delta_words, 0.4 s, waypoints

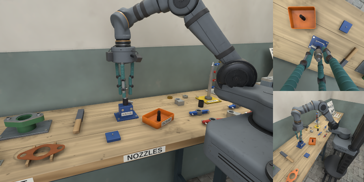R -56 235 682, 0 100 0, -8 0 -100, 36. Base. Camera 354, -1 32 95, 100 2 0

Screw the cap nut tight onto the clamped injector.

R ccw 49 B500500500
